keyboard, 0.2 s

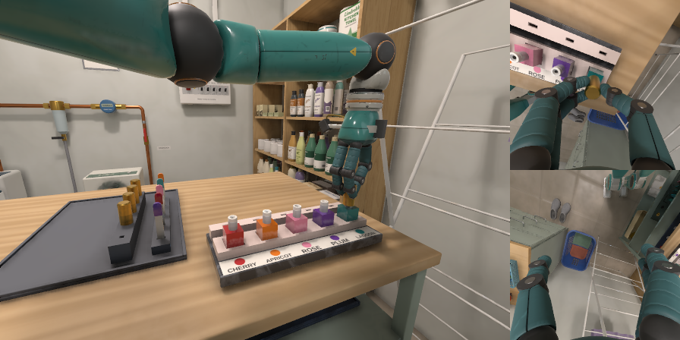R 347 -138 -130, 0 100 0, -70 0 71, 126, tips 0 -75 146, 12 74 147, -12 74 147. L 190 139 405, -3 100 1, 78 2 62, 12, tips 0 14 146, 12 -15 146, -12 -15 146. Base. Head 45 14. Camera 238, 0 25 97, 100 0 0

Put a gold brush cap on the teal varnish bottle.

L> s1 e23 x12
